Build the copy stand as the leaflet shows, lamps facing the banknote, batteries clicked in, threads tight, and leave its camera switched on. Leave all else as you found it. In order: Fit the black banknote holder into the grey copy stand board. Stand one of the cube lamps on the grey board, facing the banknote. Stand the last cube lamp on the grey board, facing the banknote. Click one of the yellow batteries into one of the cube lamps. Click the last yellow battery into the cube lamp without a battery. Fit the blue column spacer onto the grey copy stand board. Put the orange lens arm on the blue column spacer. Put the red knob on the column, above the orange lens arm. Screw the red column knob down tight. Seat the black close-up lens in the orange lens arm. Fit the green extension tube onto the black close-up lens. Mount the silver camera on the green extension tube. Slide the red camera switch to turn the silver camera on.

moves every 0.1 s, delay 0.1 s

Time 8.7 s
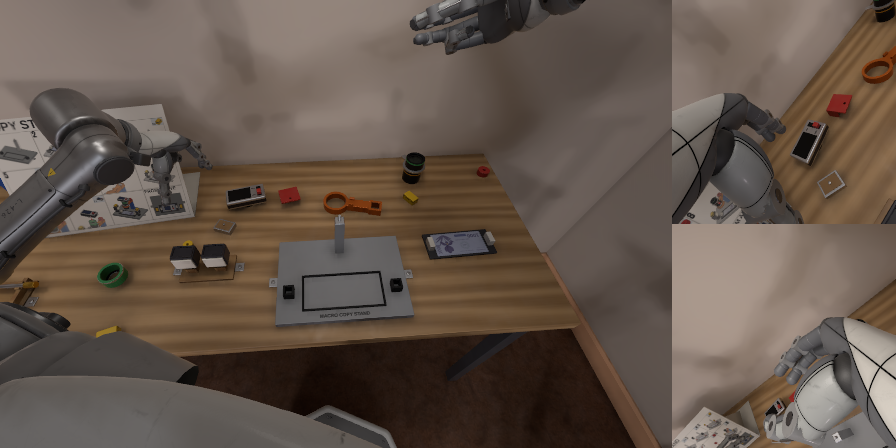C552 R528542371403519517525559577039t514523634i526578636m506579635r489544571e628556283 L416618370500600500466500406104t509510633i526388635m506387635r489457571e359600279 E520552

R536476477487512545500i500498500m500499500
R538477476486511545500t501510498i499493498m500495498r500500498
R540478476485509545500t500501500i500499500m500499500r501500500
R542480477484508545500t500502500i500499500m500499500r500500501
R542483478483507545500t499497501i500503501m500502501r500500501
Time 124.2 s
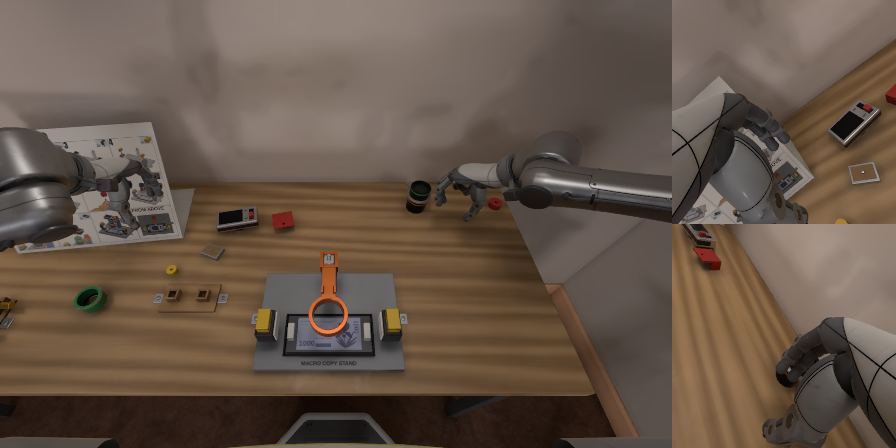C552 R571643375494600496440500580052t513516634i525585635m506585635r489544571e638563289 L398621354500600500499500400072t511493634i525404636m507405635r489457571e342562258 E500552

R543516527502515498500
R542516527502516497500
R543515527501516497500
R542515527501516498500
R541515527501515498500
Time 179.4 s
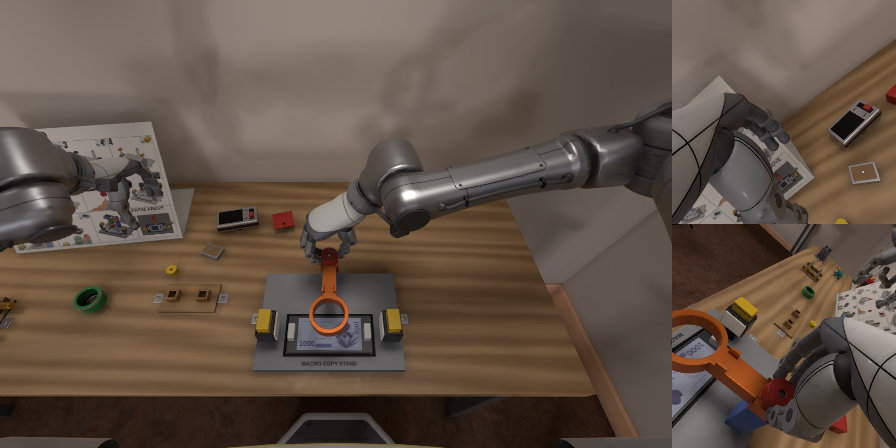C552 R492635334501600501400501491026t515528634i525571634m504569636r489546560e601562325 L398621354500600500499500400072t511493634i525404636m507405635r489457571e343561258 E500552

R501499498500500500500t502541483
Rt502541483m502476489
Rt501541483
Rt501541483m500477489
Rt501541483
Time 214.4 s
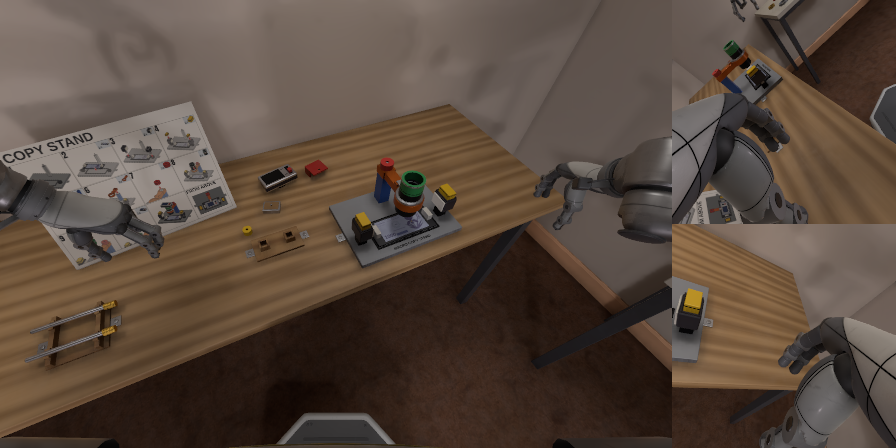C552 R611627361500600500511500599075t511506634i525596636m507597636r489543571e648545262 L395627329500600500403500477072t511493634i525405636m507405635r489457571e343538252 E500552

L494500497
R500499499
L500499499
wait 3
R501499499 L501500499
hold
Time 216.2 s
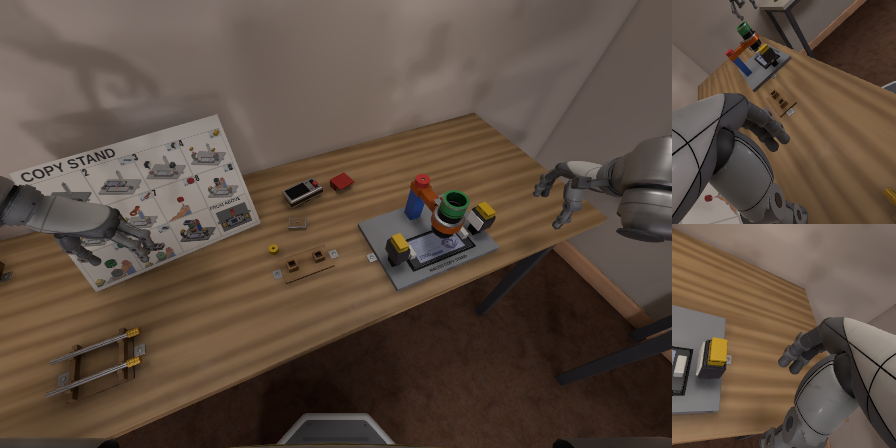C553 R612627360501600499511501599075t511506634i525596636m507597636r489543571e650545260 L393628327500600499403500477072t511493634i525405636m507405635r489457571e344537250 E500552

B510513501
hold
hold
hold
hold
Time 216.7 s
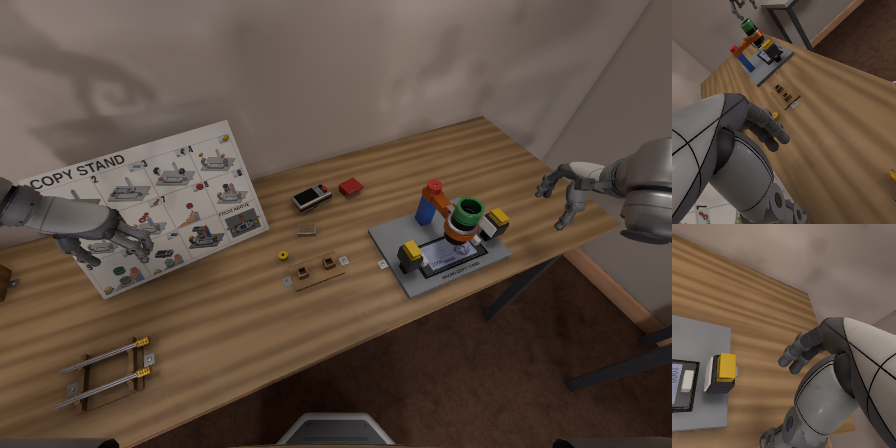C552 R611627361500600500512500599075t511506634i525596636m507597636r489543571e648545262 L392627328500600500403500477072t511493634i525405636m507405635r489457571e342537252 E500552

hold
hold
hold
hold
hold
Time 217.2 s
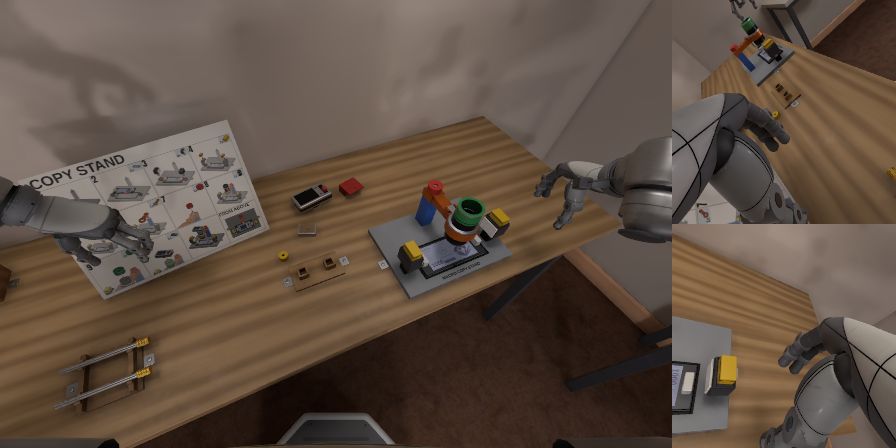C552 R611627361500600500511500599075t511506634i525596636m507597636r489543571e649545262 L392627328500600500403500477072t511493634i525405636m507405635r489457571e343537252 E500552

R495498501500499500500
R488495504500498500500
R478491507500497500500
R470489509500496500500
R461486512500494500500
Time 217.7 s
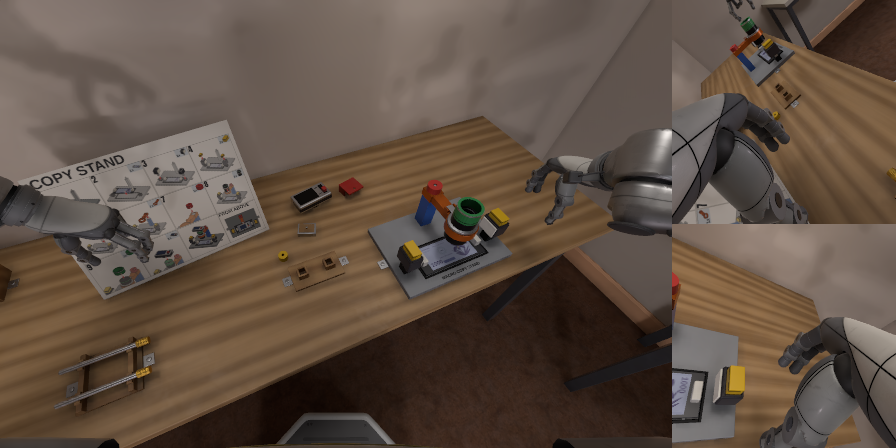C552 R603624364500600500507500600075t511506634i525596636m507597636r489543571e647547266 L392627328500600500403500477072t511493634i525405636m507405635r489457571e343537252 E500552

R455484514500493500500
R453483515500493500500
R452484516500493500500
R452487516501492500500e485509537
R452491515501492500500
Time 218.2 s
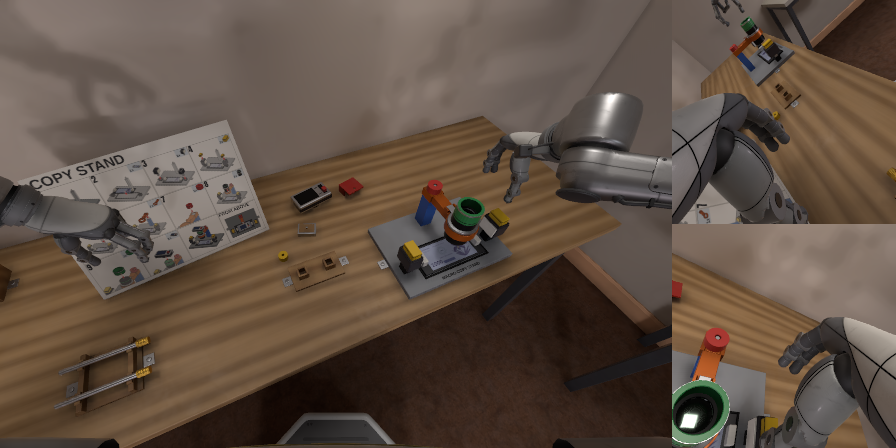C552 R577617372500600500494500600075t511506634i525596636m507597636r489543571e641553283 L392627328500600500403500477072t511493634i525405636m507405635r489457571e343537251 E500552

R453498515500493500500
R454505515500493501500
R453510515500493501500
R453513515501493500500
R453515515501493500500e470519533
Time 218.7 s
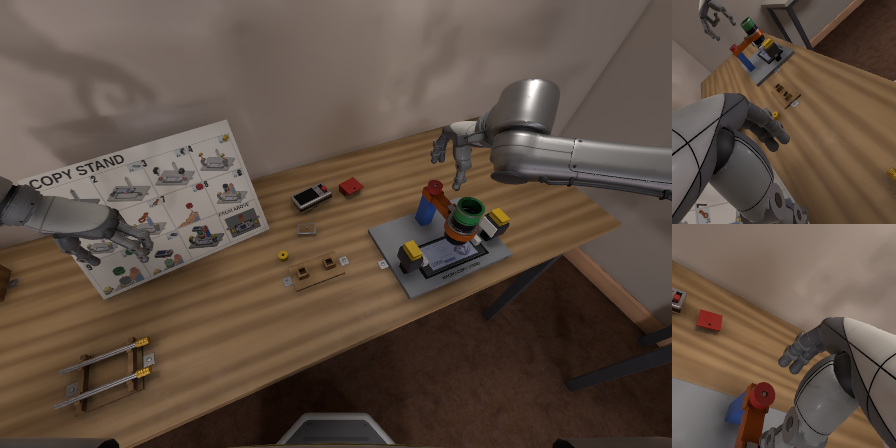C552 R552620381501600499480501598075t511506634i525596636m507597636r489543571e629563302 L392627327500600500403500477072t511493634i525405636m507405635r489457571e343537251 E500552

R453515515501492501500
R453515515501492501500
R453515515501493500500
R454516515500493500500
R455517515500493501500e461514524
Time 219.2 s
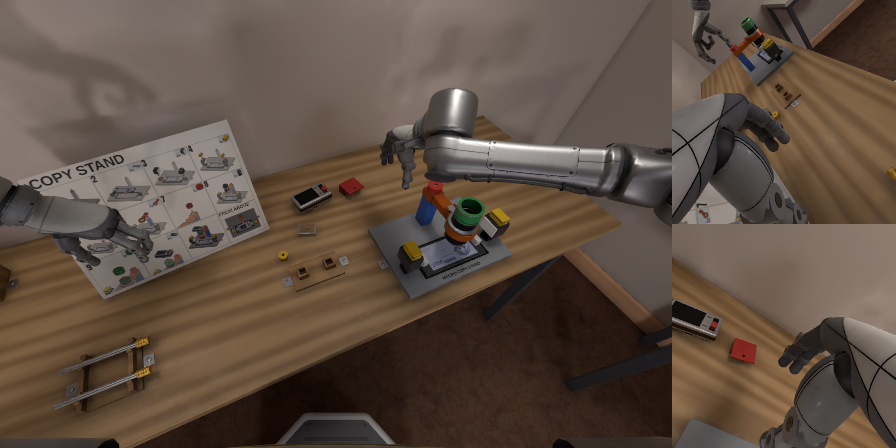C552 R526629390501600499467501594075t511506634i525596636m507597636r489543571e610572318 L392627327500600500403500477072t511493634i525405636m507405635r489457571e343537251 E500552

R455518515501493501500e461513521
R456520515501493500500
R457522514501493501500
R457523514501493501500
R458523514501493501500
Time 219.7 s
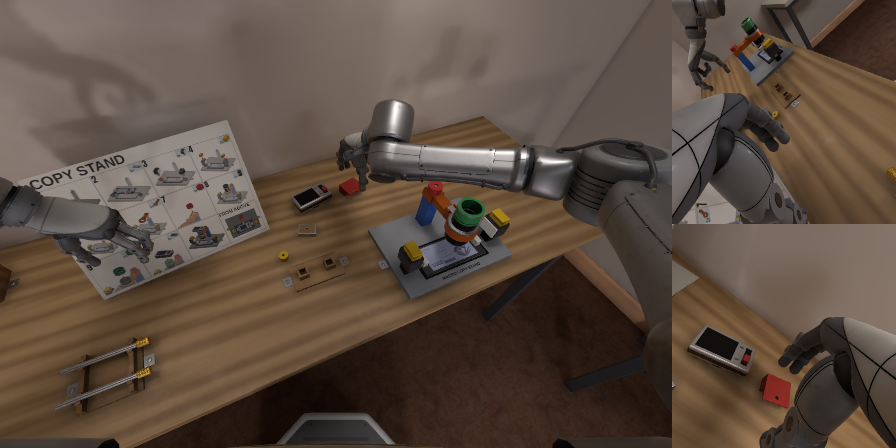C552 R501640398500600499454501589075t511506634i525596636m507597636r489543571e588579328 L393628327500600500403500477072t511493634i525405636m507405635r489457571e343537251 E500552

R458524514501493501500
R460524513501493501500e454511508
R463524512501494500500e454510505
R472521510502495500500e461509503
R481518507501497501500
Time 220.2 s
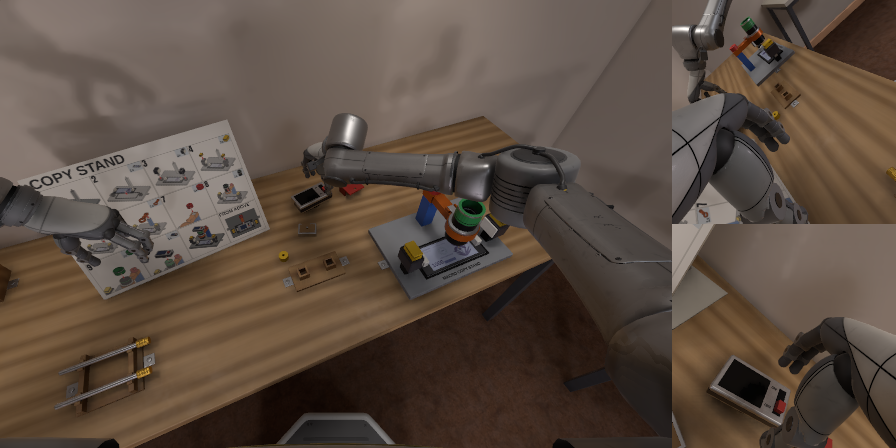C552 R481653405501600499444501583075t511506634i525596636m507597636r489543571e565585331 L393627327500600500403500477072t511493634i525405636m507405635r489457571e343537251 E500552

R491513504501499501500
R498508501
R501503499
R501500499
hold
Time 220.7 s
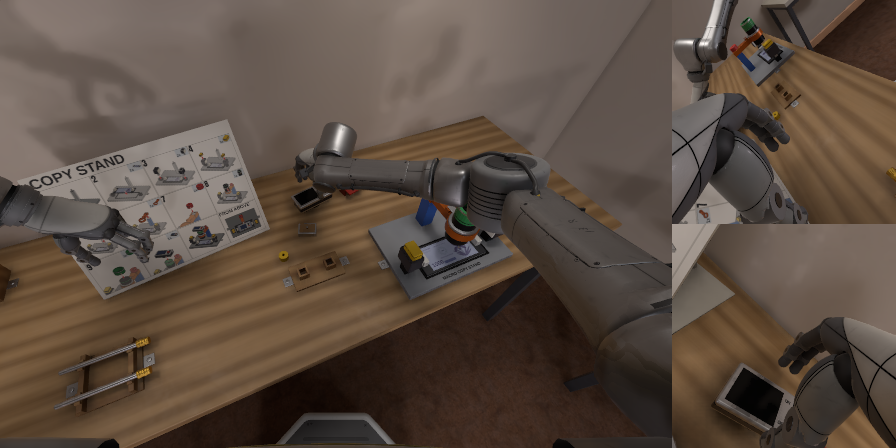C552 R477657406500600500443500582075t511506634i525596636m507597636r489543571e560587331 L393627327500600500403500477072t511493634i525405636m507405635r489457571e343537251 E500552

R501499499
hold
hold
hold
R502498499
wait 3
R501503498500499500500
R501508497m500498500
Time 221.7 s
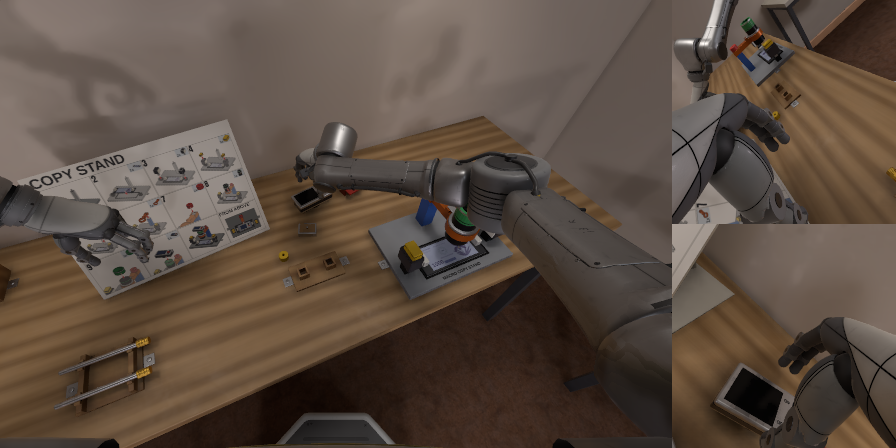C552 R478657406500600500443500582075t511506634i525596636m507597636r489543571e560587331 L393627327500600500403500477072t511493634i525405636m507405635r489457571e343537251 E500552

R501515497t501504500i500497500m500495500
R501520498
R501520498m500495500
R502515498t501503500i500497500m500495500
R501506498t501503500m500495500
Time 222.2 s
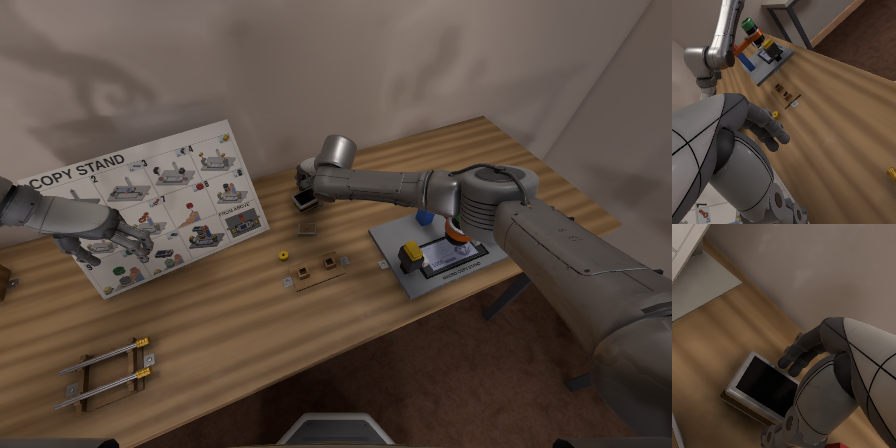C552 R478667406500600500442500582067t512510634i525594636m507591636r489543571e558592329 L393627327500600500403500477072t511493634i525405636m507405635r489457571e343537251 E500552

R501501498t501504500i500497500m500495500
Rt501504500i500497500m500494500
Rt501504500i500497500m500499500
Rt501504500i500496500
Rt500499500i500496500
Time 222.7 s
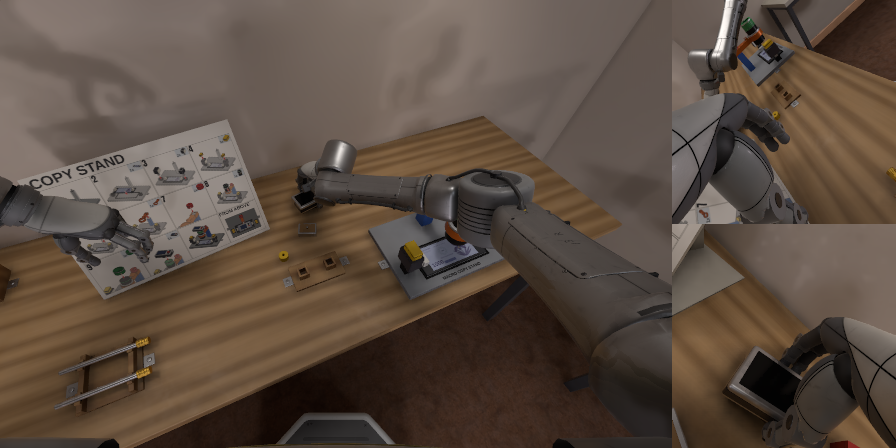C552 R478668406500600500442500582058t513514634i525589636m507586636r489543571e557593328 L393627327500600500403500477072t511493634i525405636m507405635r489457571e343537251 E500552

Ri500496500
Rt500500499i500500499
Rt501510499i500496499m500495498r500500499
Rt501520498i500492499m500490498r500500497
Rt502526496i499488499m499487497
